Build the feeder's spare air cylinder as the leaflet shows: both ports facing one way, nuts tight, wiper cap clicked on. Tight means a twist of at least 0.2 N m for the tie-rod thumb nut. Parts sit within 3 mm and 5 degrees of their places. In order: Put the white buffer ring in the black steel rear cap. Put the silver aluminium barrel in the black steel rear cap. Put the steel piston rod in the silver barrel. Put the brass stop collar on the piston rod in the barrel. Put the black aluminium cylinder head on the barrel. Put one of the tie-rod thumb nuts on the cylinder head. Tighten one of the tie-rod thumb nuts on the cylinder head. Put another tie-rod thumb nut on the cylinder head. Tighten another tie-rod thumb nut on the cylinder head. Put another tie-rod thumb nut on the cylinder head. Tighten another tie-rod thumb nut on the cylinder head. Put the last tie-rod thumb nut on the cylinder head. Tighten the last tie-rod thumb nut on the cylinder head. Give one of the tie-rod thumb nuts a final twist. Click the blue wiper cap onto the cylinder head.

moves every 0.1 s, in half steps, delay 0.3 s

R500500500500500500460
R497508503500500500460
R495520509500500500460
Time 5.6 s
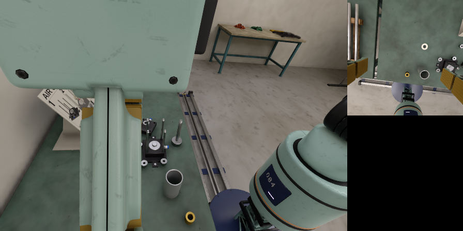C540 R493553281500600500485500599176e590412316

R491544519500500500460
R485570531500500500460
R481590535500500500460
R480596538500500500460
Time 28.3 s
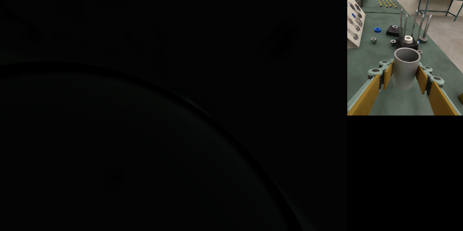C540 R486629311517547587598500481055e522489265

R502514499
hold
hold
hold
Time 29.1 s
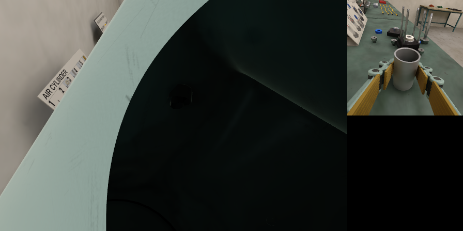C540 R487635311516543589598500482055e520494263

hold
hold
hold
hold
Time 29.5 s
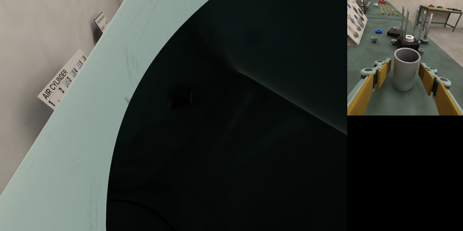C540 R487635311516543589598500482075e520494263

R500496491
R498488481
R495472469496500502500
R492456468492500501500
R496438477486498502500
R499428492479498503500
R502422504474498505500
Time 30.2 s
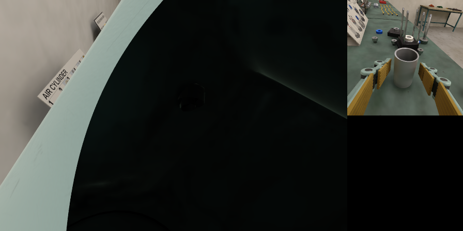C540 R486631306516544588598500482075e523490262

R500424509471498504500
R502434510467498504500
R502446510460498505500
R501464513456498505500
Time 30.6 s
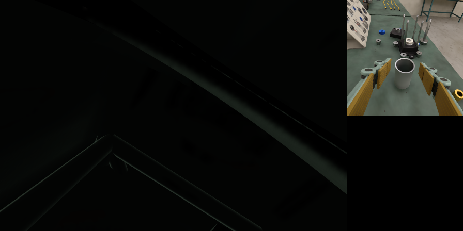C540 R486616305512558581599501485075e534466272

R501480513454498505500
R502494514453496504500
R504500514453496504500
R501504513451496504500
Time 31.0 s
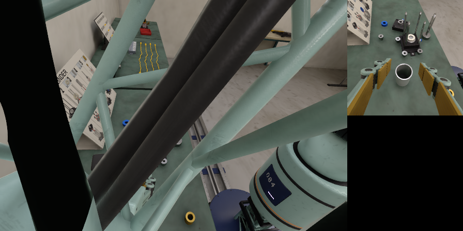C540 R486606307507581558599501488075e547444289

R501508513451496504500
R502514514451496503500
R501520513452498502500
R500518511461498502500
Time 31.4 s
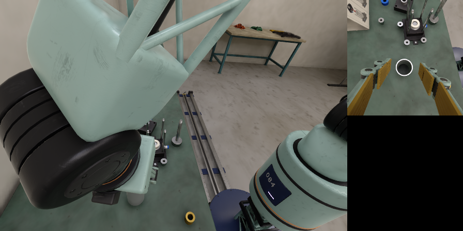C540 R487606309502594533600500491075e555433307

R499514507470498502500
R500510504
R499504503493500499500
hold
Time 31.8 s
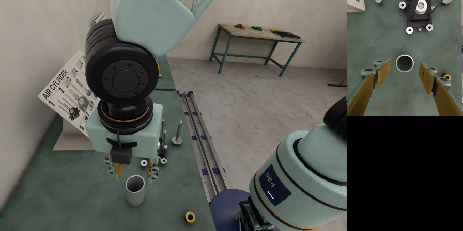C540 R487610312500600505600500494075e555430321

hold
R502512499
R500526500
R498542501
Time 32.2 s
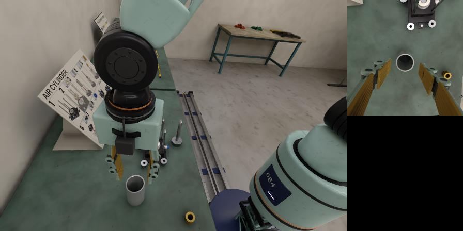C540 R487610312500600500600500494075e555430323

R500552500
R500556500
R499552498
R500536500
